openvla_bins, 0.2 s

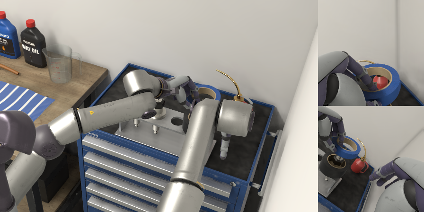R 197 87 1177, -1 67 74, 37 -69 62, 106, tips 16 -12 136, 28 115 137, 5 115 138, -18 116 134. L 114 -7 1369, 53 66 54, -39 75 -54, 0, tips 17 -38 136, 24 -65 137, 6 -32 79, -11 -28 71. Camera 2064, 6 -77 -64

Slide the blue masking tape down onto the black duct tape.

128 128 128 128 128 128 255 128 128 128 128 128 128 128 128 128 128 128 128 126 143 139 124 122 135 1 128 128 128 128 128 128 128 128 128 128 128 128
